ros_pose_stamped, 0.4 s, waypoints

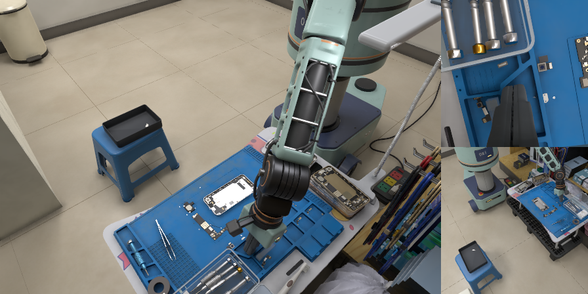R 712 316 421, 34 -1 -94, -1 -100 1, 0. Camera 945 521 1083, -44 -55 -71, -77 63 -1
pose: {position: {x: 0.7119, y: 0.3162, z: 0.4210}, orientation: {x: 0.985, y: -0.002, z: 0.172, w: 0.006}}
gripper: {position: 0.0000}

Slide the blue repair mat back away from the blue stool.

pose: {position: {x: 0.7062, y: 0.3122, z: 0.4468}, orientation: {x: 0.985, y: 0.002, z: 0.172, w: 0.004}}
gripper: {position: 0.0400}
